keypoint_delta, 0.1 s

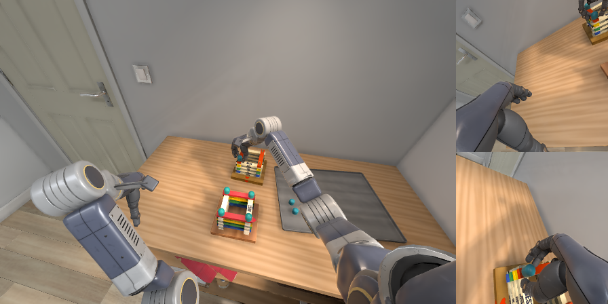R 53 510 579, 0 100 0, -58 0 82, 28, tips 15 25 124, 24 69 126, 7 69 125, -10 41 65, -22 40 57. L -243 423 289, 0 100 0, 13 0 -99, 96, tips 15 12 123, 21 -106 124, 4 -106 125, -13 -107 122, -28 -104 102. Base. Camera 626, 0 64 77, 100 0 0

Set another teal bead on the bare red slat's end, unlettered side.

R499496500503500497498500504t500501500i500500500m500500500r500499501l500500500 L500500500 B500500500
